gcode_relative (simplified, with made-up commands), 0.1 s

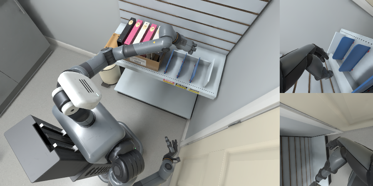R 351 -281 608, 60 78 -17, 38 -47 -80, 96, tips 17 -13 122, 29 106 123, 6 107 125, -18 107 121. L 736 32 963, 53 12 -84, -34 94 -8, 41, tips 17 -18 124, 26 -76 125, 6 -75 125, -15 -76 121. Base. Camera 89 -254 1752, 28 30 -91, 73 -68 0

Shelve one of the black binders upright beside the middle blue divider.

T2 G91 G1 X-6.1 Y19.5 Z12.9 A-0.8 B3.8 C-0.3 S40.8
